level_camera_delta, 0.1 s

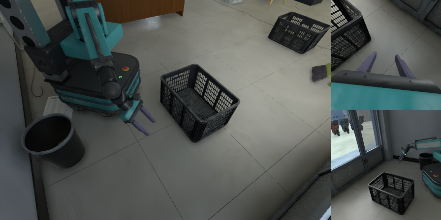R -46 717 467, 59 79 -15, -34 7 -94, 70. Camera 1032, 4 78 63, 100 -5 0

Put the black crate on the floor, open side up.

R550503524500503500500
